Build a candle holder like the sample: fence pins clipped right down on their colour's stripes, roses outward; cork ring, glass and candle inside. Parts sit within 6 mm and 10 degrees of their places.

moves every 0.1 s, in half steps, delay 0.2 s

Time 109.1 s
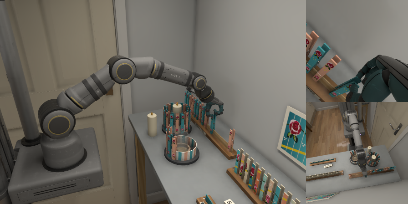C525 R569631493500600500595500531004t514527589i515551591m505537561e475561453

Rm500500497
Rt502513494i502487493
hold
Rt502514493m500500498
hold
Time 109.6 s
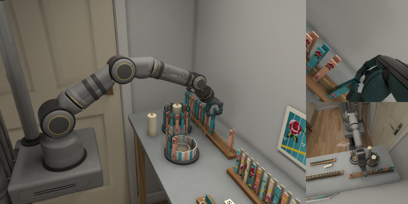C525 R569631493500600500595500531001t515528590i516548591m505537557e475561453

hold
Ri503487493m500501498
R500490498
R500476498
R500452498
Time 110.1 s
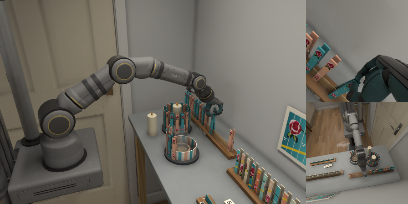C525 R569631493500600500595500531001t515529590i515547591m505537554e475561453

R500428498
R498420489500496500500
R492426476500486500500
R479444445500472500500
R465458412500456500500
